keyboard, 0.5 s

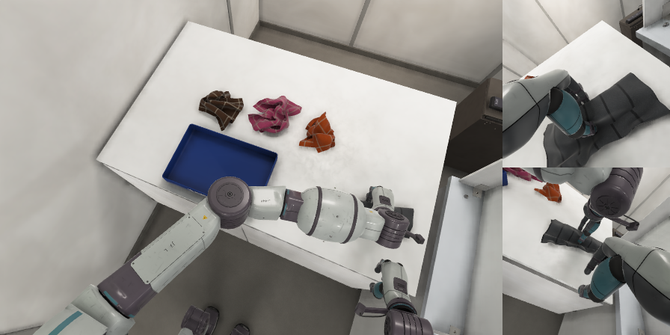R 349 953 -7, 0 100 0, 45 0 89, 16, tips 21 33 153, 23 83 155, 9 54 93. L 395 1017 228, 0 100 0, -26 0 -96, 42, tips 22 -20 154, 31 -82 155, 6 -82 156. Base. Camera 1847, -4 93 36, 100 4 0

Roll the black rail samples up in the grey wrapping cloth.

R> x1 L> r14 x15
